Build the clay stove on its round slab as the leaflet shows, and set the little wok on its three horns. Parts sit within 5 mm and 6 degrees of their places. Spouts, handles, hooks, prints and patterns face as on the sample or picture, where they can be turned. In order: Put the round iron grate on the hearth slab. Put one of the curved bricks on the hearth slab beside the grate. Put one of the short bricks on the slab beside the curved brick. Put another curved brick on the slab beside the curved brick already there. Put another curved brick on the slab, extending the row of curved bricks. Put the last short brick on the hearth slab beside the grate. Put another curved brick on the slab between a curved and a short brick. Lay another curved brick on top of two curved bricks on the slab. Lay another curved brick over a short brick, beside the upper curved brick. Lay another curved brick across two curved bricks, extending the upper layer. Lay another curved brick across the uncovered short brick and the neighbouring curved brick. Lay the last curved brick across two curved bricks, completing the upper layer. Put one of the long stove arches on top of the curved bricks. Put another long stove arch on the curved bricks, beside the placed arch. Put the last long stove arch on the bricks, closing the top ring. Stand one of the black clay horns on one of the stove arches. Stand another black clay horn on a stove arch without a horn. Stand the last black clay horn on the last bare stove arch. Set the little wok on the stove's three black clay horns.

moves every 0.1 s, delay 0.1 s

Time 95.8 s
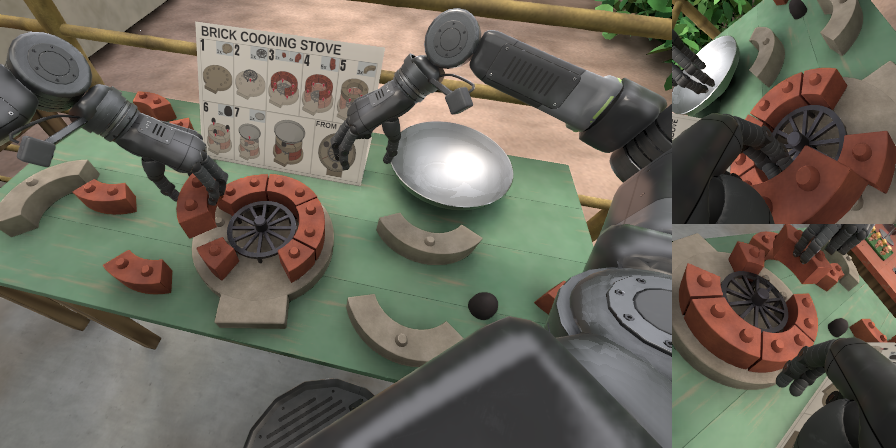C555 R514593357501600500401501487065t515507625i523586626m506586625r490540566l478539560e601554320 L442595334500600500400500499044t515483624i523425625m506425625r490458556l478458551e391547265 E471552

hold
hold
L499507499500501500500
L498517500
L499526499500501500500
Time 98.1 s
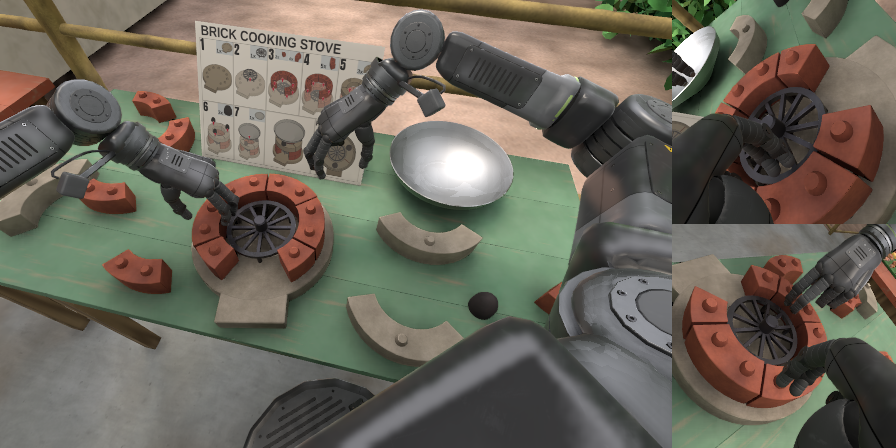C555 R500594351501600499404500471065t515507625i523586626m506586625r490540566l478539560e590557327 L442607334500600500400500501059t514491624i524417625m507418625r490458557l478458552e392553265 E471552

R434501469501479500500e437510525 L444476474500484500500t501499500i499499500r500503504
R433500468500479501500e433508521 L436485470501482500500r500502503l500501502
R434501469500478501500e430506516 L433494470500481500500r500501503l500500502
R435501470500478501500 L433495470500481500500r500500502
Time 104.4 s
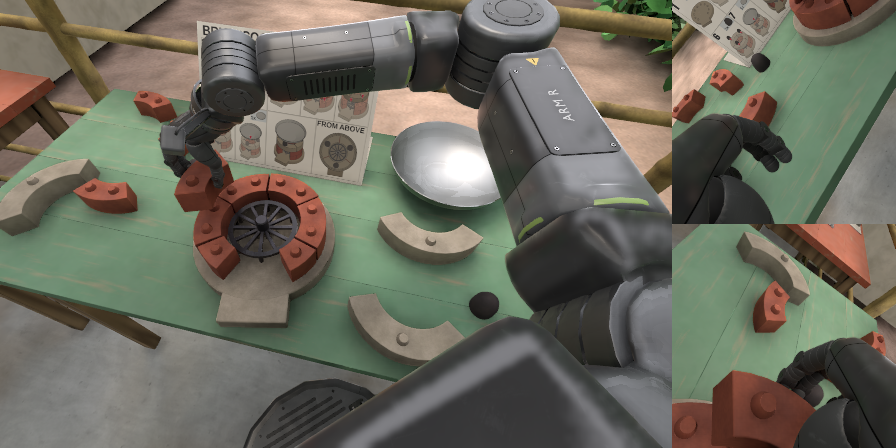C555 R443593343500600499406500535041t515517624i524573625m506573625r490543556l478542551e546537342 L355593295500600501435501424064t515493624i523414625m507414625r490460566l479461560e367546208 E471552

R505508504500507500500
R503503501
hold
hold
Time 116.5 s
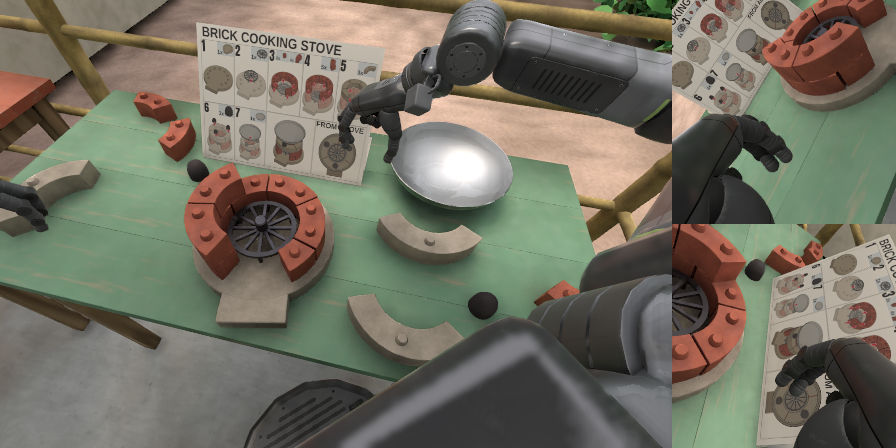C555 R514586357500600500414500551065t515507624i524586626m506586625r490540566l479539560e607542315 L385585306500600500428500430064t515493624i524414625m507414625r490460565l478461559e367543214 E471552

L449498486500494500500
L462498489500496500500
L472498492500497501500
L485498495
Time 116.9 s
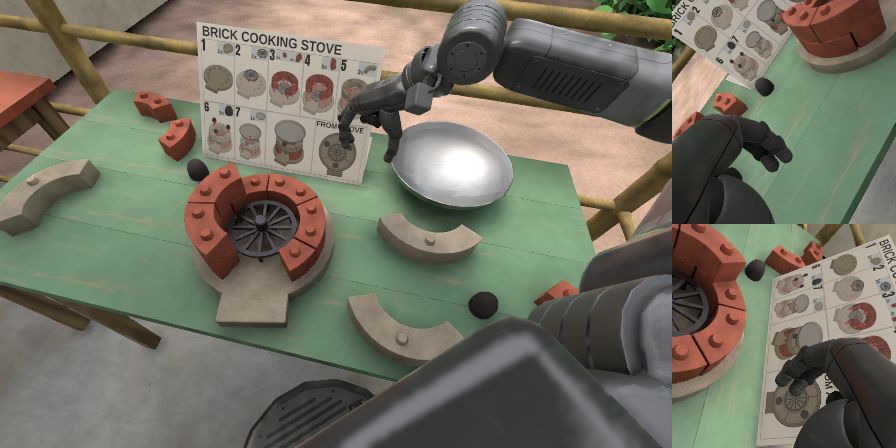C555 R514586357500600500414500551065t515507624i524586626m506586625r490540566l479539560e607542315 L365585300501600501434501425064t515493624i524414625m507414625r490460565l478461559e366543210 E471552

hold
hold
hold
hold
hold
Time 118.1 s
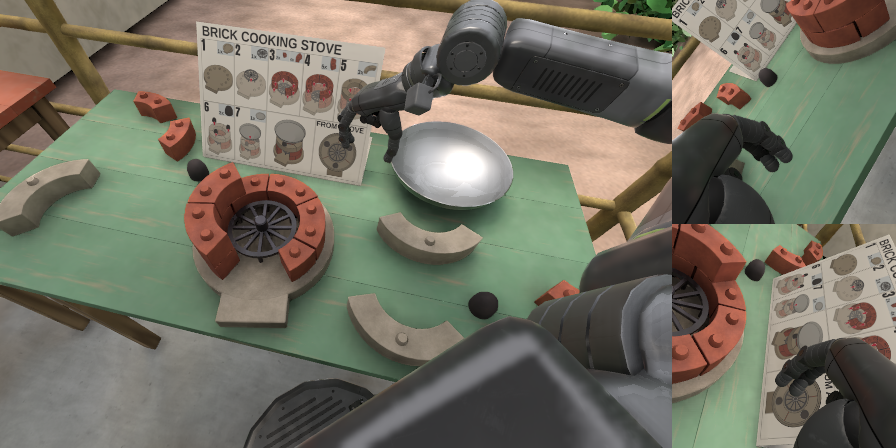C555 R514586357500600500414500551065t515507624i524586626m506586625r490540566l479539560e607542315 L361585299500600501435500424064t515493624i524414625m507414625r490460565l478461559e366543210 E471552

B500505492
B501510482
B501515472
B501520462
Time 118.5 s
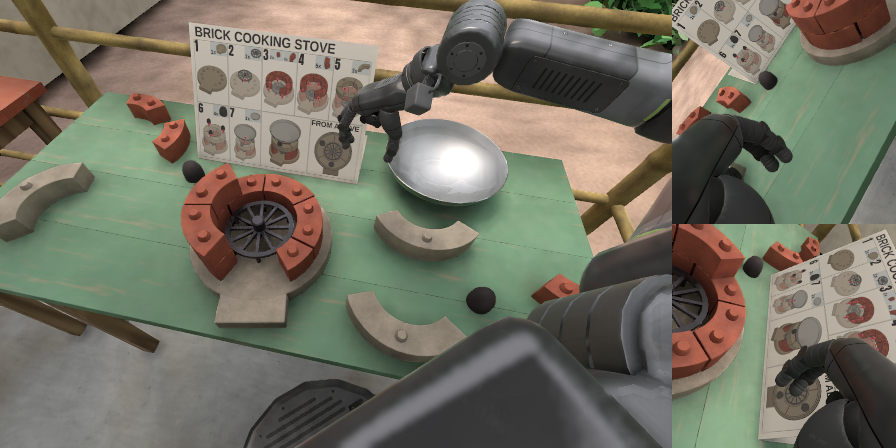C555 R514586357500600500414500551065t515507624i524586626m506586625r490540566l479539560e606542316 L361585299499600501435500424064t515493624i524414625m507414625r490460565l478461559e366543209 E471552

B502525454
B503530445
B503534438
B504538431
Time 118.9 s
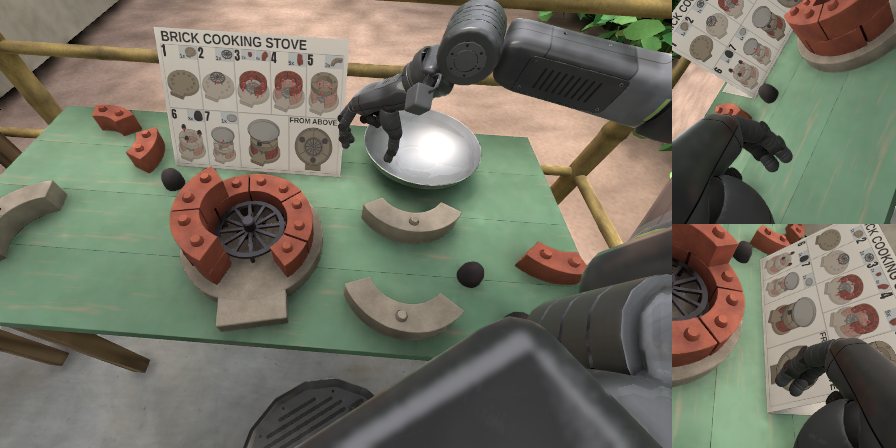C555 R514586357500600500414500551065t515507624i524586626m506586625r490540566l479539560e606542318 L361585299500600501435500424064t515493624i524414625m507414625r490460565l478461559e368543208 E471552

B504540426
B505542421
B505544417
B506545416
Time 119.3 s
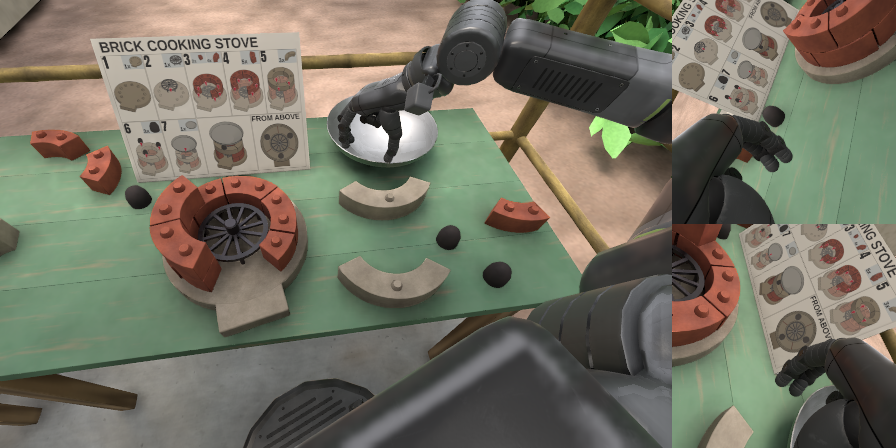C555 R514586357500600500414500551065t515507624i524586626m506586625r490540566l479539560e607542319 L361585299500600501435500424064t515493624i524414625m507414625r490460565l478461559e369543207 E471552

B506547414
B506547413
B505545415
B505544418
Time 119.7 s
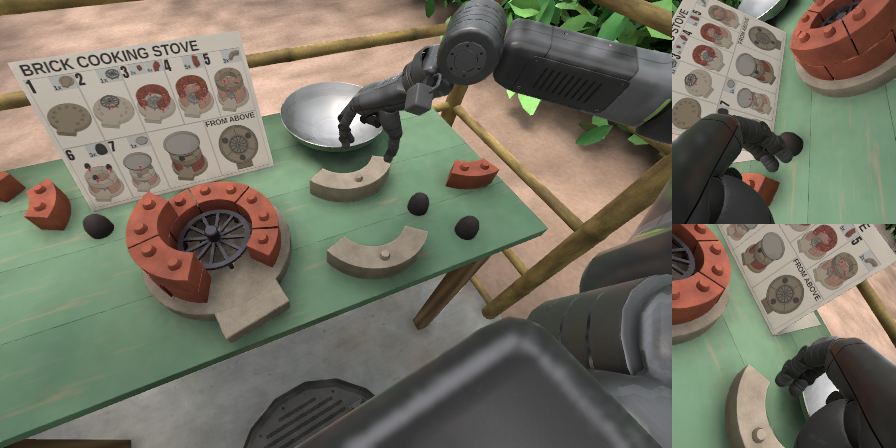C555 R514586357500600500414500551065t515507624i524586626m506586625r490540566l479539560e607542319 L361585299500600501435500424064t515493624i524414625m507414625r490460565l478461559e369543207 E471552

B505542421
B504540426
B504537431
B503534437
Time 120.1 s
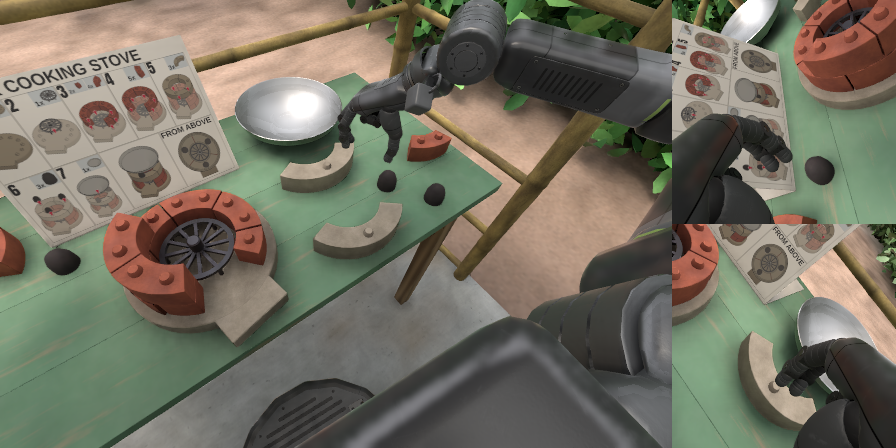C555 R514586357500600500414500551065t515507624i524586626m506586625r490540566l479539560e607542318 L361585299500600501435500424064t515493624i524414625m507414625r490460565l478461559e369543208 E471552

B503529445
B502525453
B502521462
B501516472
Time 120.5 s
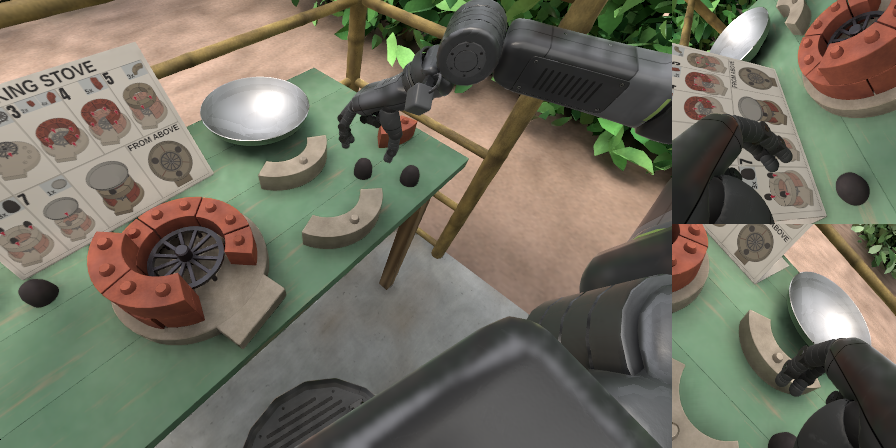C555 R515586357500600500414500551065t515507624i524586626m506586625r490540566l479539560e608542317 L361585299500600501435500424064t515493624i524414625m507414625r490460565l478461559e368543209 E471552

B501510481
hold
hold
hold
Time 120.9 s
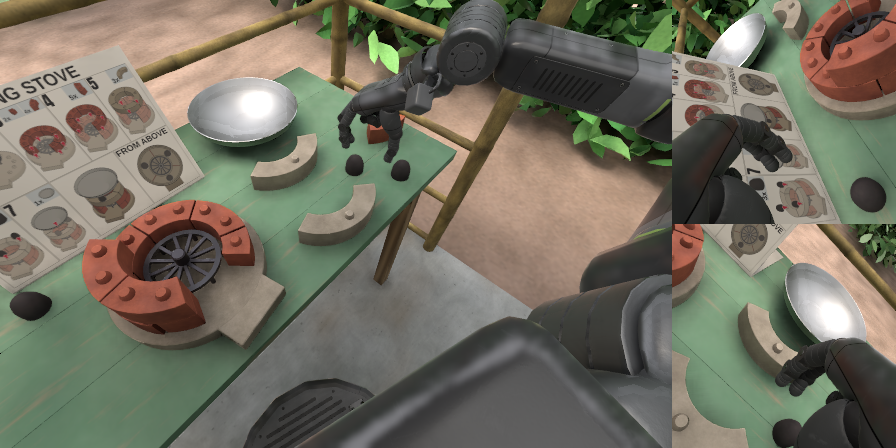C555 R515586357500600500414500551065t515507624i524586626m506586625r490540566l479539560e608542315 L361585299500600501435500424064t515493624i524414625m507414625r490460565l478461559e367543211 E471552

hold
hold
hold
E505500
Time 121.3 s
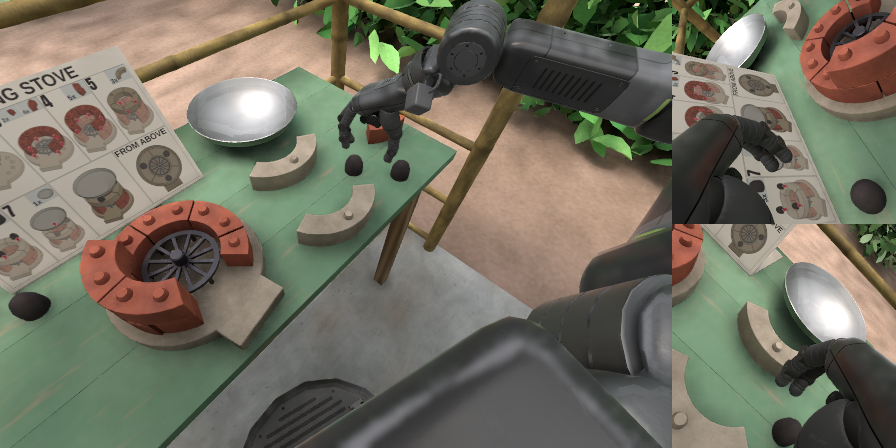C555 R514586357500600500414500551065t515507624i524586626m506586625r490540566l479539560e607542315 L361585299500600501435500424064t515493624i524414625m507414625r490460565l478461559e366543210 E471552

E525500
E558500
E592500
E615500
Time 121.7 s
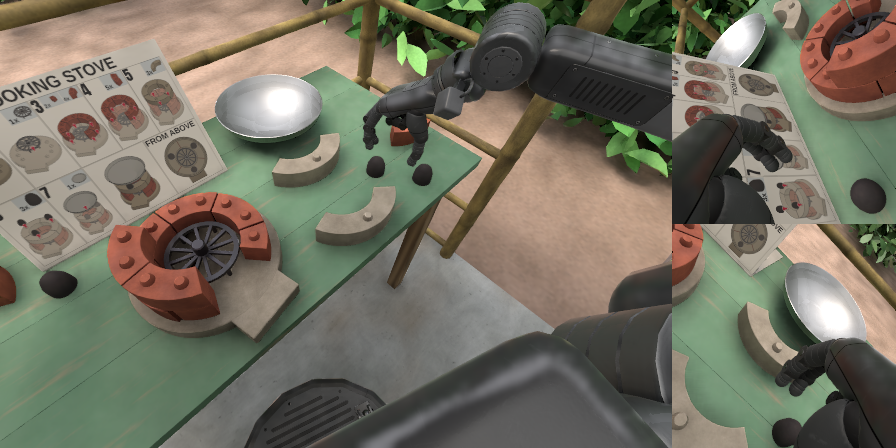C555 R530586354500600500421500562065t515507624i524586626m506586625r490540566l479539560e617542300 L370585316500600501426500433064t515493624i524414625m507414625r490460565l478461559e365543227 E479552

E620500
E607500
E576500
hold
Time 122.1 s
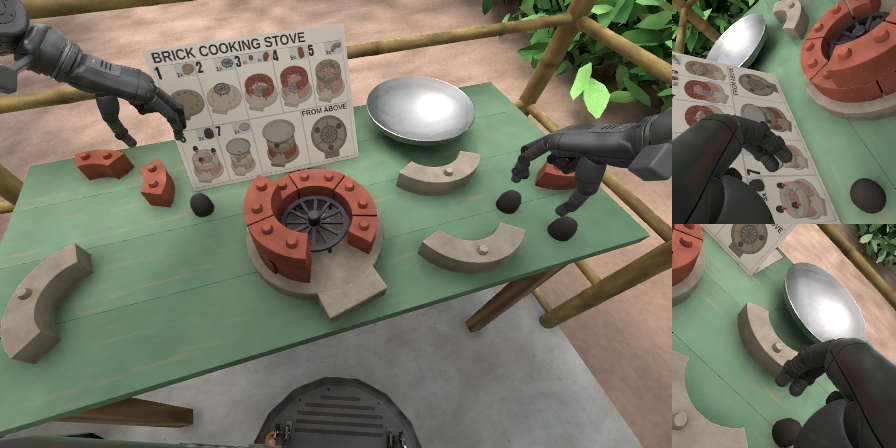C555 R582586326500600500458500591065t515507624i524586626m506586625r490540566l479539560e635542239 L423585365500600501404500473064t515493624i524414625m507414625r490460565l478461559e377543288 E506552

hold
hold
hold
hold
hold
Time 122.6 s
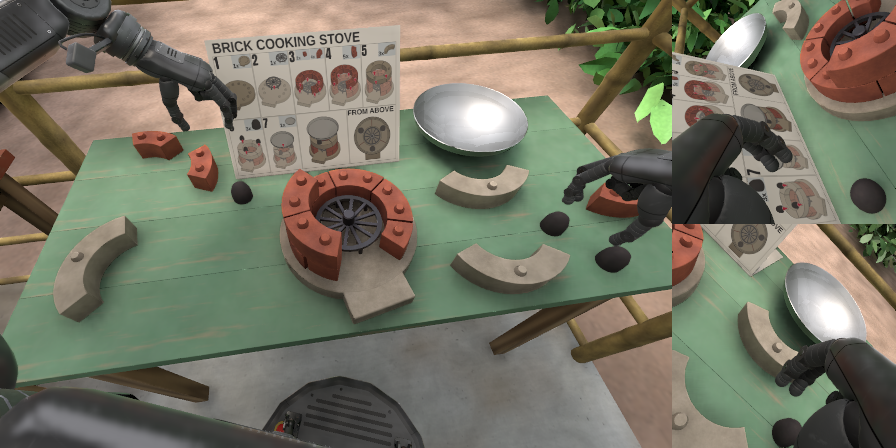C555 R591586317500600500467500594065t515507624i524586626m506586625r490540566l479539560e635542225 L436585371500600501401500483064t515493624i524414625m507414625r490460565l478461559e383543300 E511552

R502500500 L499500499
R510502506500502500500 L491507499500499500500
R521506513500505500500 L480516500500498500500
R534510522500509500500 L469528507500497500500
R545514529500511500500 L464537516500496500500
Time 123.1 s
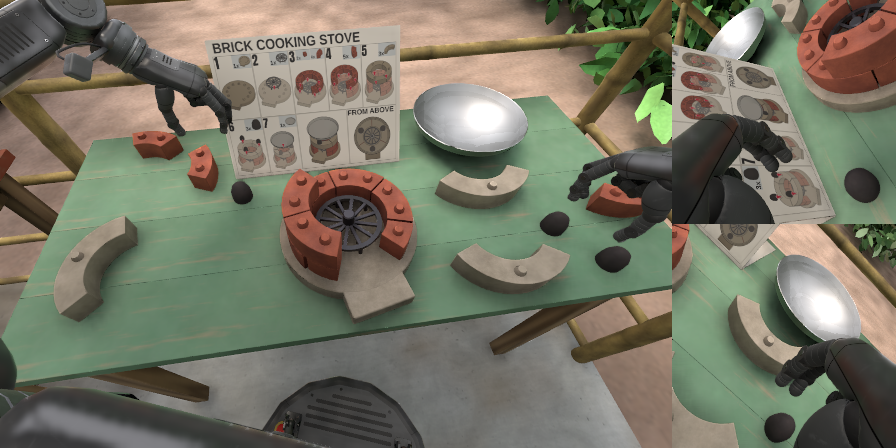C555 R596587321500600500471500596065t515507624i524586626m506586625r490540566l479539560e635542226 L431589372500600501402500482064t515493624i524414625m507414625r490460565l478461559e382544299 E511552

R552516534500512500500 L466541523500496500500
R555517536500512500500 L474538524500496500500
R556517536501513499500 L485532518
R556517536501514499500 L492525510
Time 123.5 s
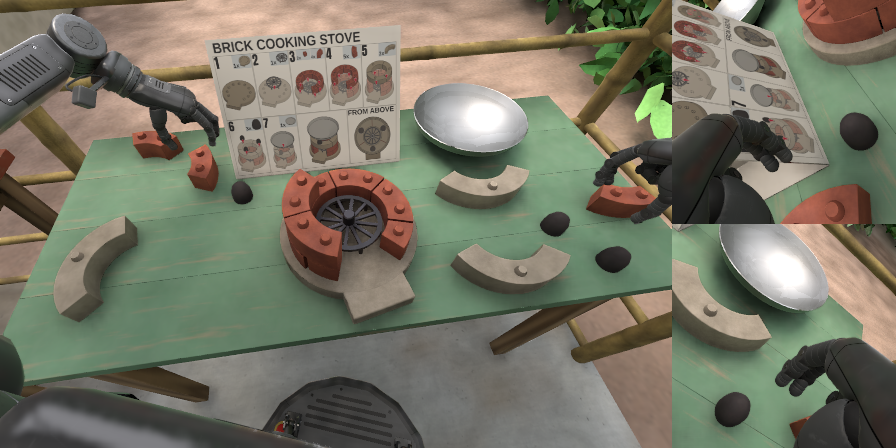C555 R616594334499600499486501599065t515507624i524586626m506586625r490540566l479539560e635543232 L420604380501600500403501476064t515493624i524414625m507414625r490460565l478461559e385550301 E511552

R555516535501513499500e494502532 L497514503
R554516534501513499500e491502536 Le501499501
R548518530501511499500e490503534
R540518525501510499500e489506532
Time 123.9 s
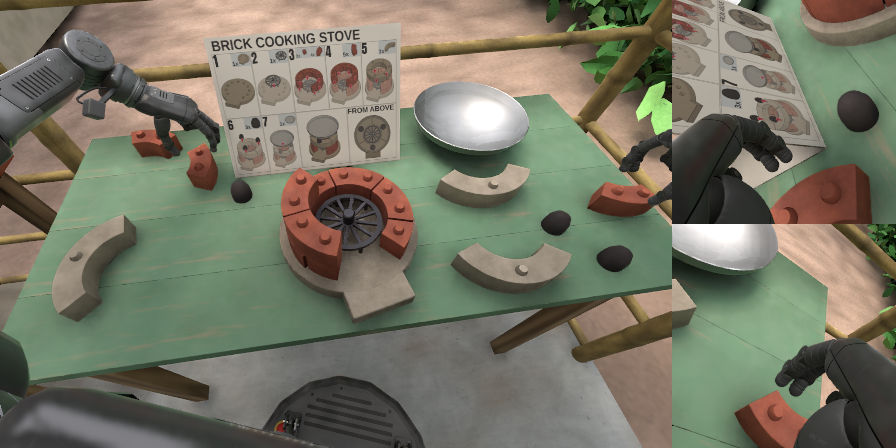C555 R634600345500600499502501600065t515507624i524586626m506586625r490540566l479539560e632543244 L418609381500600500403500476064t515493624i524414625m507414625r490460565l478461559e387552303 E511552

R528521517501507500500
R517519511501504500500
R506512505
R502504501500501499500
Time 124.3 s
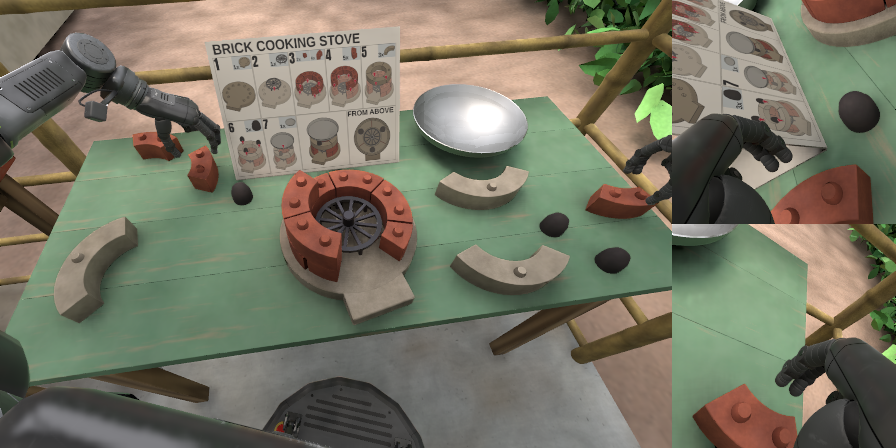C555 R646608353499600500511500599065t515507624i524586626m506586625r490540566l479539560e629547254 L418610382500600500403500476064t515493624i524414625m507414625r490460565l478461559e387552303 E511552

hold
hold
L500499499
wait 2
R500498500
hold
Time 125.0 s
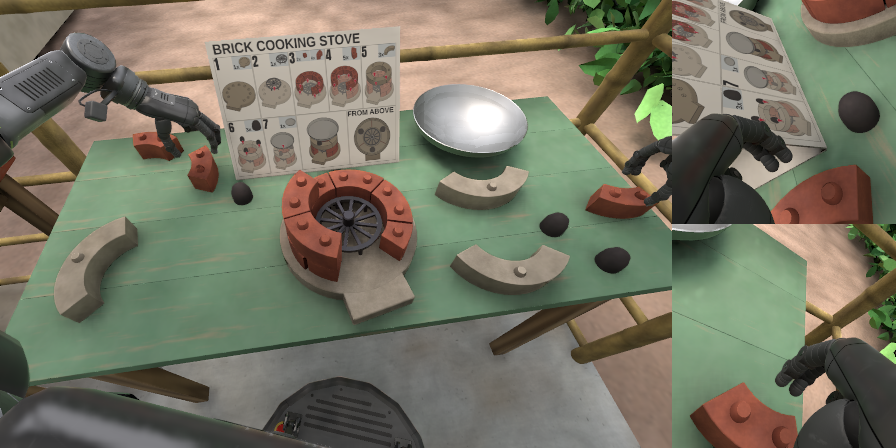C555 R647610354500600500512500599065t515507624i524586626m506586625r490540566l479539560e628548255 L418610382500600500403500476064t515493624i524414625m507414625r490460565l478461559e387552303 E511552

hold
hold
L500507499499499500500
L500517498t500497500i500503500m499503500
R500499499 L500525498t500495500i500505500m499505500
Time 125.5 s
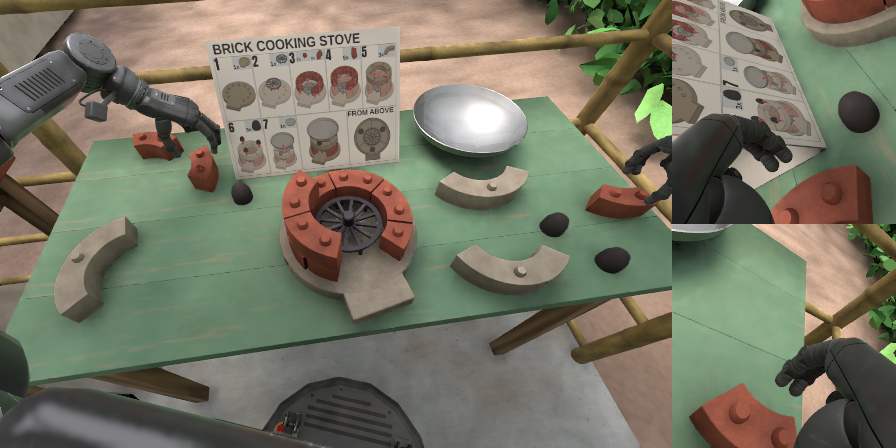C555 R647610354500600500512500599065t515507624i524586626m506586625r490540566l479539560e628548255 L418610382500600500403500476064t515493624i524414625m507414625r490460565l478461559e387552303 E511552

L499526499i500505500m500505500
L499522499t499496500i500505500m500505500
L500517499t499496500i500505500m500505500
L500508499t500496500i500505500m500505500
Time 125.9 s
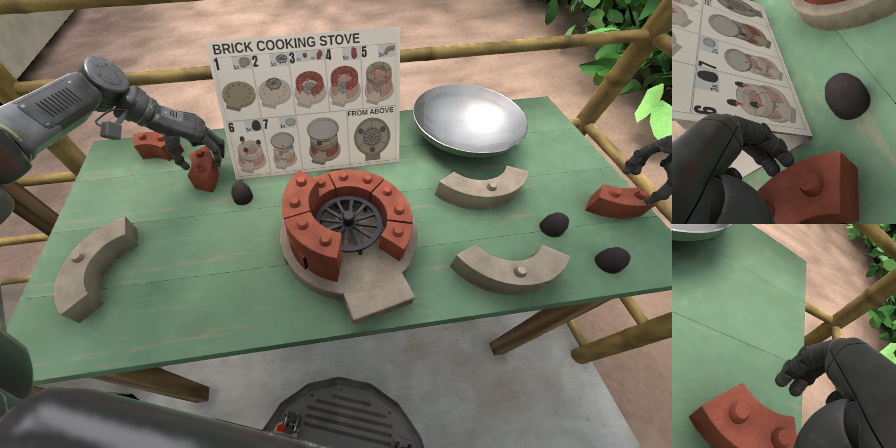C555 R647610354500600500512500599065t515507624i524586626m506586625r490540566l479539560e628548255 L418620381500600499403500475054t515488624i524419625m506419625r490460565l478461559e389557304 E511552

Lt500496500i500505500m500505500
L500499499t500496500i500505500m500505500
Lt500496500i500505500m500505500
Lt500494499i499502499m500502499
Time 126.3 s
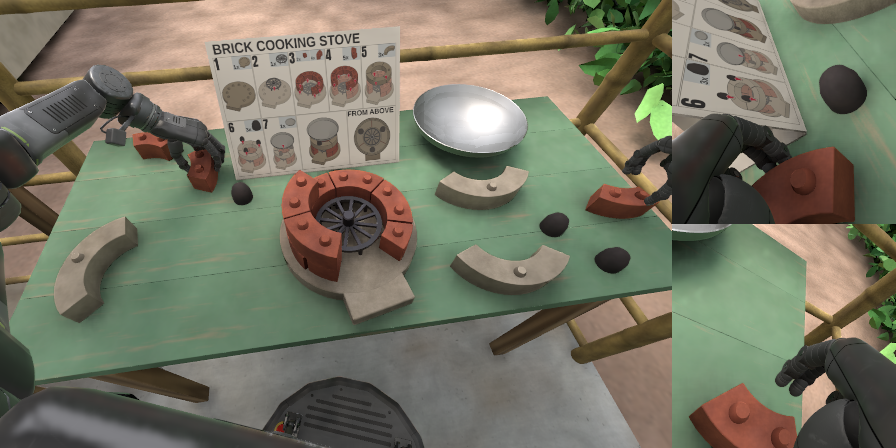C555 R647610354500600500512500599065t515507624i524586626m506586625r490540566l479539560e628548255 L418623381500600500403500475045t515485625i524425625m506425625r490460565l478461559e389558304 E511552

Lt502481496i499507498m500507497r500500498l501500498
Lt503469492i498513497m500513496r500500497
Lt503468491i499516497m499515495l501500497
L500498499t502468491i498518496m499517495r500500497
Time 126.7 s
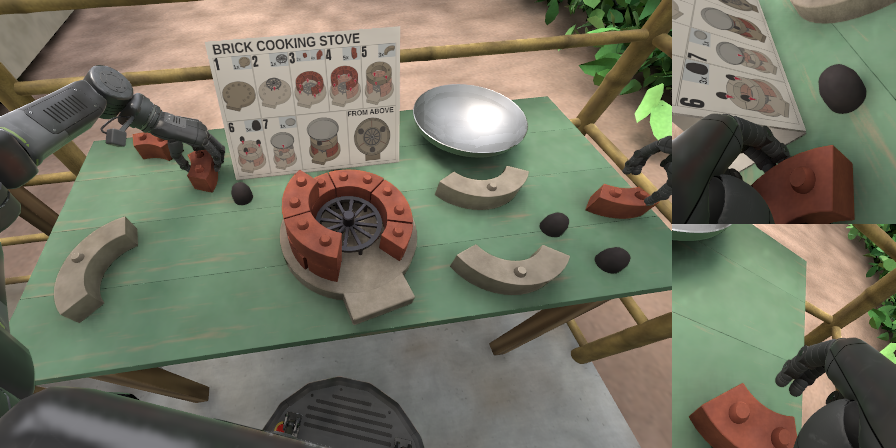C555 R647610354500600500512500599065t515507624i524586626m506586625r490540566l479539560e628548255 L418623381500600499403500475041t515482624i524426625m506426625r490460563l479461557e389558304 E511552

L500495499r500500497l500500498
L500484499i498517496m500516495l500500498
L500470499t503467490r500500497l500499498
L502451497501498500500
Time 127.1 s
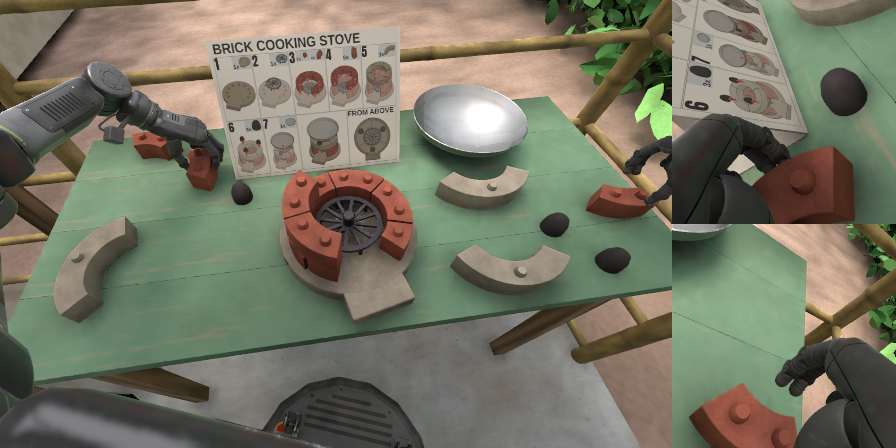C555 R647610354500600500512500599065t515507624i524586626m506586625r490540566l479539560e628548255 L418620381500600499403500475041t515482624i523427625m506427625r491460560l479461555e389557304 E511552

L505440492500495501500r500499497l500499498e484474487
L513443481500487501500e474473475
L521455471500480500500
L530466466500474499500r499499499l500499499
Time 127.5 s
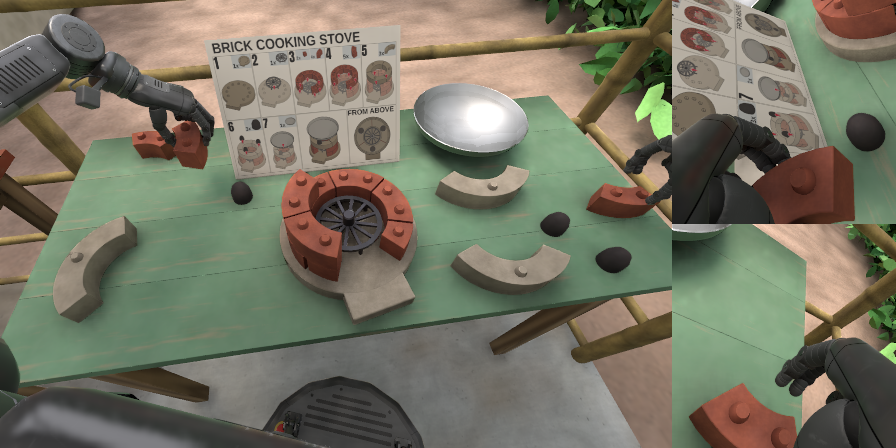C555 R647609354500600500512500599065t515507624i524586626m506586625r490540566l479539560e628548255 L421600377499600500406499465041t515482624i524427625m506426625r491459557l479459552e382548298 E511552

L539469469500471499500
L548473473499468500500
L554474481499467500500t502467490r500498499l500500499
L557475487500467499500
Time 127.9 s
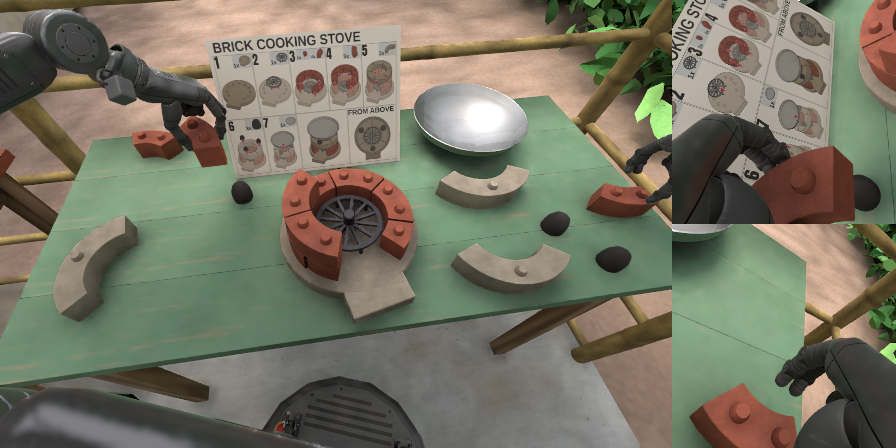C555 R647609354500600500512500599065t515507624i524586626m506586625r490540566l479539560e628548255 L437589366499600500427499432041t515482624i524427625m506426625r490459557l478458552e374544288 E511552

L559476491500465499500e521483528
L560479492500464500500
L561482493500463500500
L562487493500463500500
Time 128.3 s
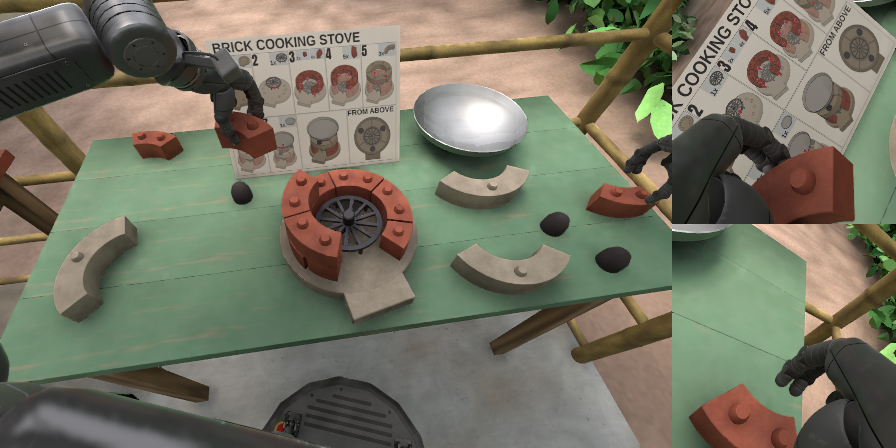C555 R647609354500600500512500599065t515507624i524586626m506586625r490540566l479539560e628548255 L456582363499600499459499409041t515482624i524427625m506426625r490457556l478459551e381538296 E511552

L561493493500463499500e564483548
L559498493501464499500e574483544
L553505493501467500500
L546511494500472500500
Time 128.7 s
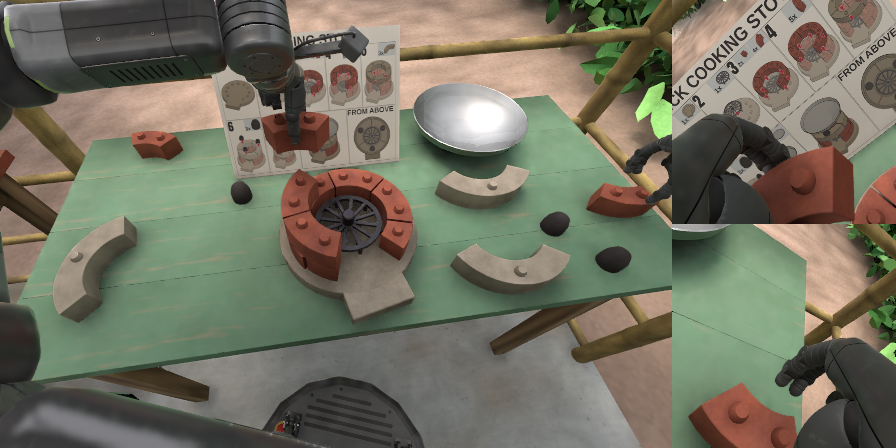C555 R647609354500600500512500599065t515507624i524586626m506586625r490540566l479539560e628548255 L479579361500600499506499400041t515482624i524427625m506426625r490457556l478459551e404531314 E511552

L531517495499481500500
L517518497500489499500
L505512499
L500504499500498500500
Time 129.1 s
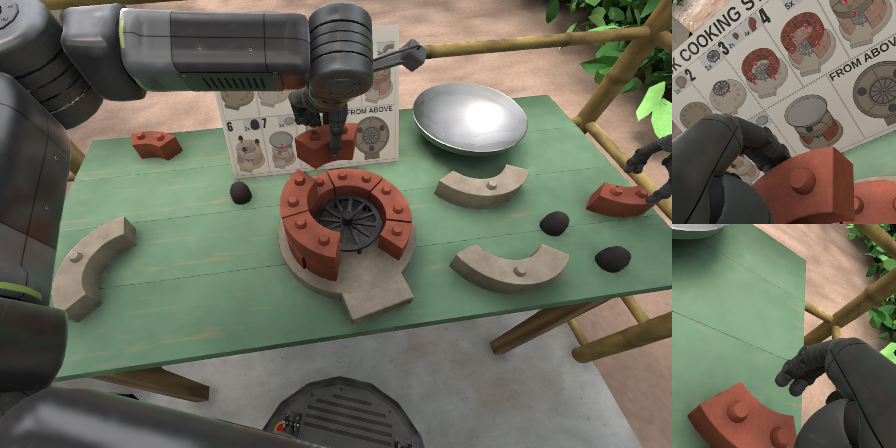C555 R647609354500600500512500599065t515507624i524586626m506586625r490540566l479539560e627548255 L493585359500600499533500406041t515482624i524427625m506426625r490457556l478459551e422532322 E511552

hold
L499497499500500500500
hold
L499503501
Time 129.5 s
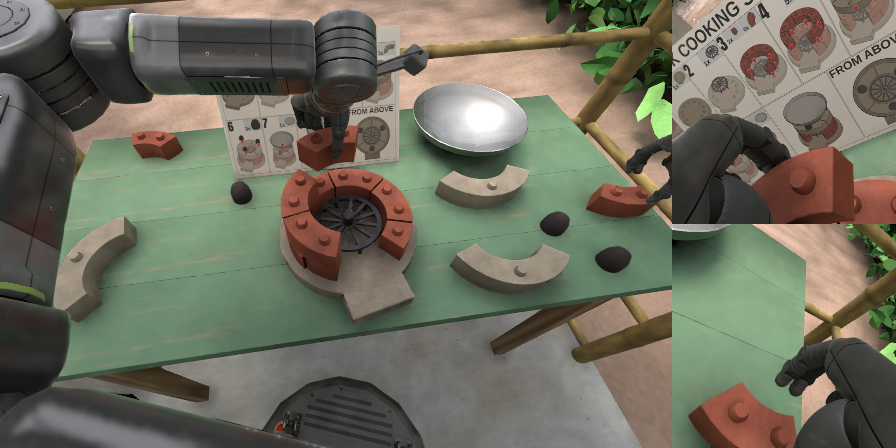C555 R647609354500600500512500599065t515507624i524586626m506586625r490540566l479539560e628548255 L494587359500600499535500406041t515482624i524427625m506426625r490457556l478459551e424533323 E511552

L499513503501501499500
L499522503e499509501
L499527500
L499525498
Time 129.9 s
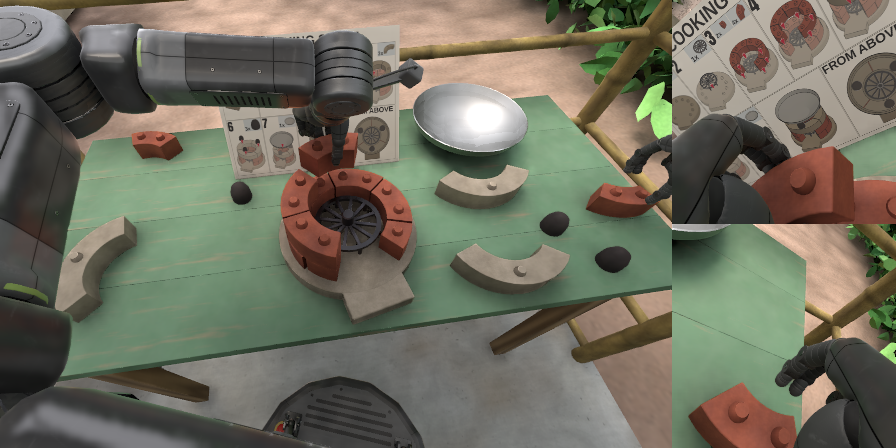C555 R647609354500600500512500599065t515507624i524586626m506586625r490540566l479539560e628548255 L494593360500600500534500406041t515482624i524427625m506426625r490457556l478459551e424536323 E511552

L499524496
L498517497
L498512498
L499506499
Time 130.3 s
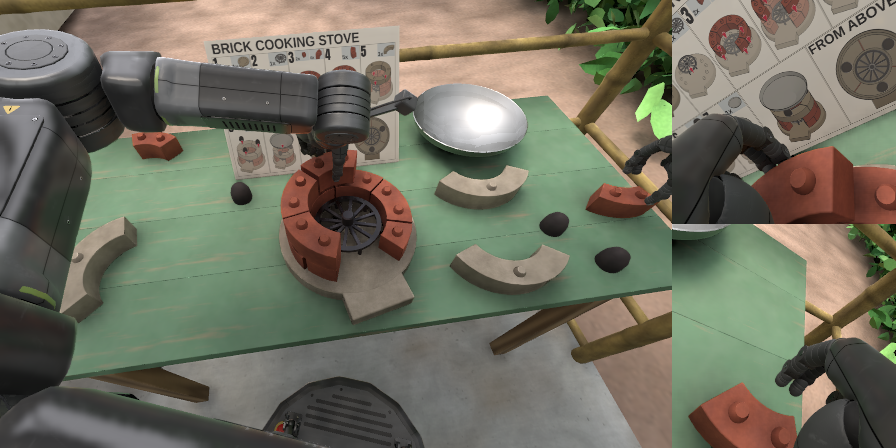C555 R647610354500600500512500599065t515507624i524586626m506586625r490540566l479539560e628548255 L494602360500600500534500406041t515482624i524427625m506426625r490457556l478459551e424541324 E511552

L499502499
L499500499
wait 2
R498507499 Lt502476495i499512498m500511497
R497516499t500503500i500498500m500497500 Lt500493499i500503499m500503499
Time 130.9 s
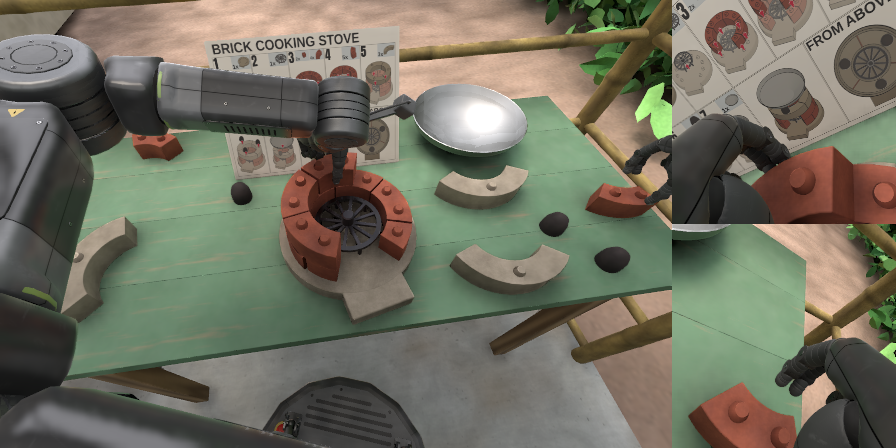C555 R647610354500600500512500599065t515507624i524586626m506586625r490540566l479539560e628548255 L494603360500600500534500406041t515482624i524427625m506426625r490457556l478459551e424542324 E511552

R497524499t500505500i500496500m500495500 Lt500501500i500499500m500499500
R498525500i500496500m500495500 L499499499t500501500i500499500m500499500
R499522500t500504500i500496500m500495500 L499498499t500501500i500498500m500499500
R498516499t500504500i500495500m500495500 L499495499t500502500i500498500m500498500
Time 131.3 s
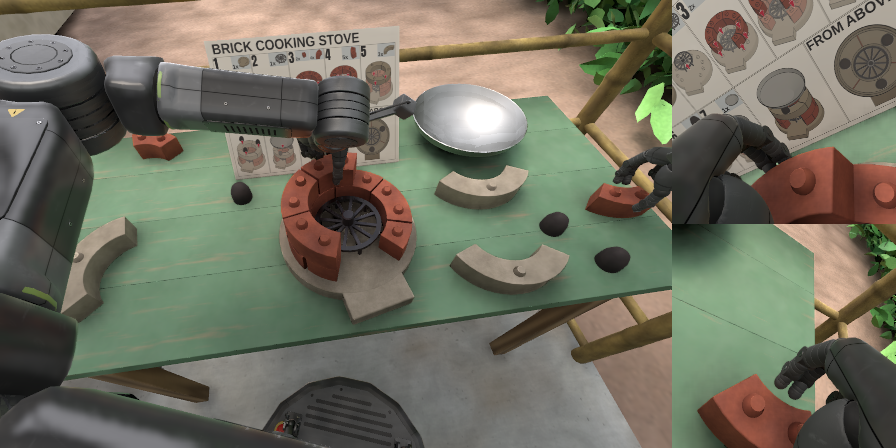C555 R647618354500600500512500599057t515511624i524583626m506582625r490540566l479539560e627551256 L494603360500600500534500406045t515484624i524425625m506425625r490457556l478459551e424542324 E511552

R499508499t500504500i500495500m500495500 L499484499t500506500i500494500m500494500r500501502l500501501
R499502499t500504500i500495500m500495500 L496472500t500510500i500489500m500489500r500502504l500501504e495484498
Rt500499500i500495500m500501500 L483461500500502499500t500507500i500492500m500492500r500503505l500501503e481478493
Ri500499500m500499500 L466459501500504500500r500501506l501501505
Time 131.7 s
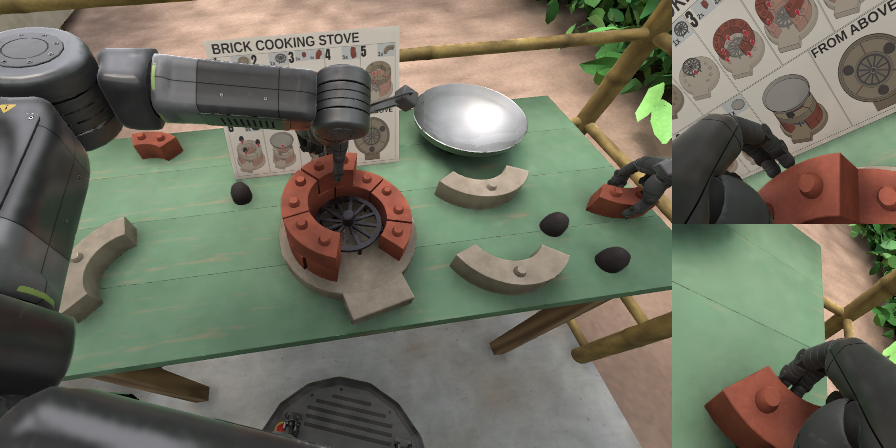C555 R646622354500600500512500599048t515514625i524578626m506577625r490540566l479539560e626554257 L493598360501600500534500406057t514490624i524418625m506418625r490458558l478459552e424539324 E511552

Rt500513498i499495499m500494498r500500499l500500499 L448468501500505500500t501500500m500499500
Rt502526495i499489498m500487497r500500497l500500497 L435483502500506500500r500500504l500500503
Rt503534491i498484497m499484495l501500497 L429495502500507500500l500500502e435504465
Rr500500497 L429501502500507500500r500500502e437505459
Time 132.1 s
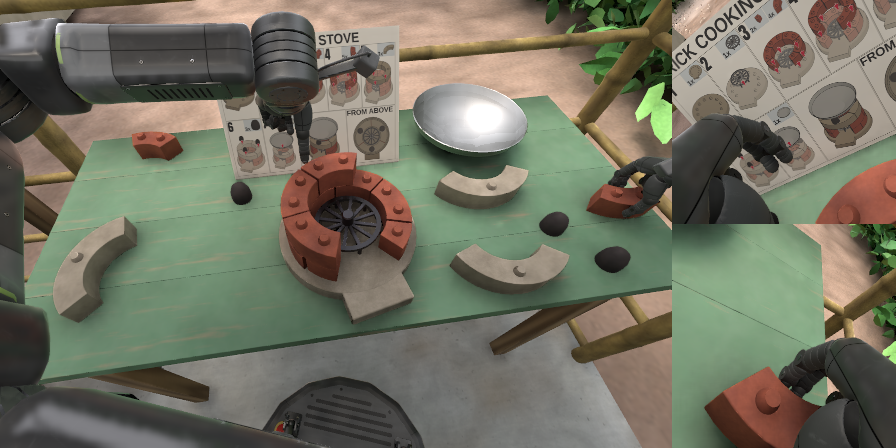C555 R646622354500600500512500599045t515516624i524576625m507576625r490540565l479539559e626554257 L476586360501600500528500404064t515493624i524414625m506414625r490459564l478460557e406534316 E511552

R499497499t503533491i498483496m499483495r500500497l501501497 L429506502500507500500r500500501l501500501
R499495499 L430508503500507500500l501500501
R499484499r500500497l500500498 L430511504500507500500
R498470500r500500497l500500498e503486497 L432512507500507500500
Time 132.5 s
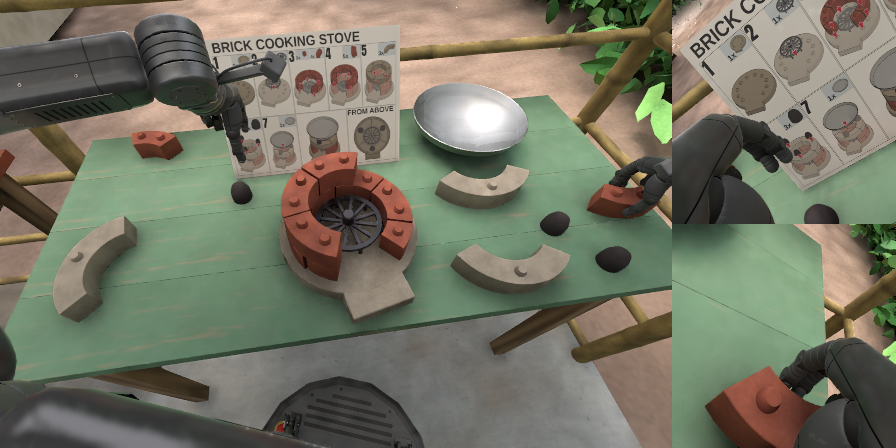C555 R647622354500600500512500599044t515517624i523575625m506575625r490540561l479540555e627554257 L449588361501600500519500402064t515493624i524414625m506414625r490460566l479460559e383537299 E511552

R494452499501498500500e505478492 L433514515500507500500
R486442497501495500500r500501498l500501498e506476490 L435514523500507500500
R469444494500489500500e506479485 L439514533500507500500
R452456491500483500500e506485485 L445514539500507501500
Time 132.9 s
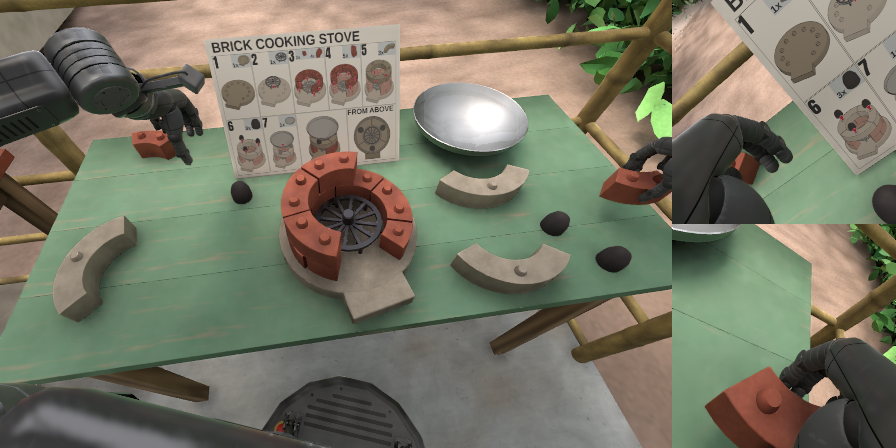C555 R645610354500600500511500599044t515516624i523575625m506575625r490540558l479540553e629547254 L427592365501600500511500401064t515493624i524414625m506414625r490460566l479460559e372542284 E511552

R439470489500478500500r499501499l500501499e504490487 L447514545501507501500e505501511
R434478488500476500500e503494491 L449513547501507500500
R431481488500475500500e501495496 L450512547501507500500
R431484487499475500500t502534491r500501499e499496502 L452514545500507500500
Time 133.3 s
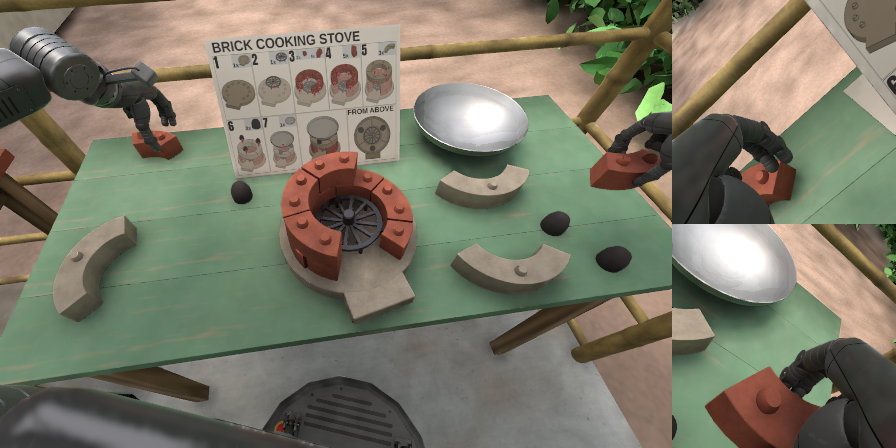C555 R627595350500600501488500599044t515516624i523575625m506575625r490541557l478541552e631542248 L405598381501600499501499400064t515493624i524414625m506414625r490460566l479460559e373543286 E511552

R431483487500475501500e498497506 L457515541501506501500
R431483487500475501500e496495511 L464516535501505501500
R431484487500475501500e495495513 L476520524501504501500
R431482487500475500500e492495520 L487517514
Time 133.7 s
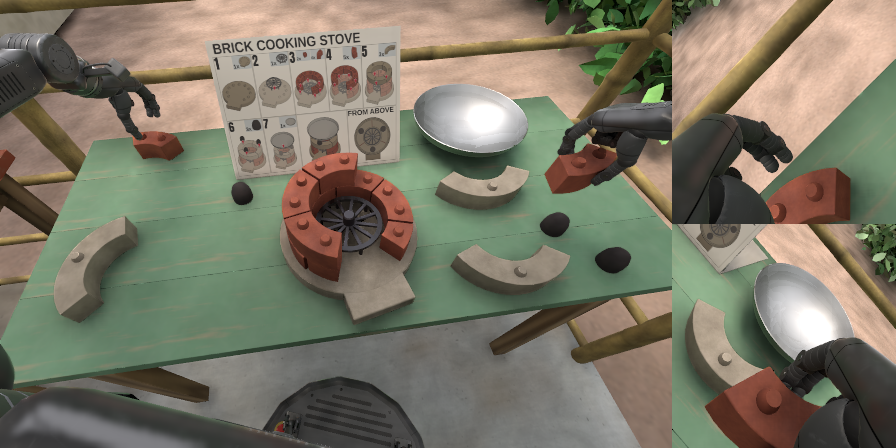C555 R598589345501600500453500588044t515517624i523575625m506575625r490542556l478542551e630541249 L385605399501600499492499400064t515493624i524414625m506414625r490460566l479460559e382546298 E511552

R432483487500475500500e490494523 L496512505
R432484487500475501500e488494526 L499504501
R433484487500476501500e485492529
R432485487500475501500
